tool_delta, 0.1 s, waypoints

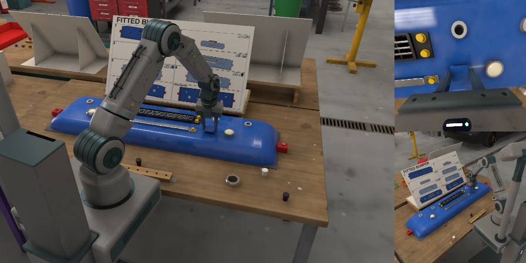R 57 799 1176, 5 100 2, 97 -4 -25, 43. Base. Camera 890, 0 57 82, 100 0 0

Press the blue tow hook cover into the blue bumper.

R501501509504498500490 B499500500
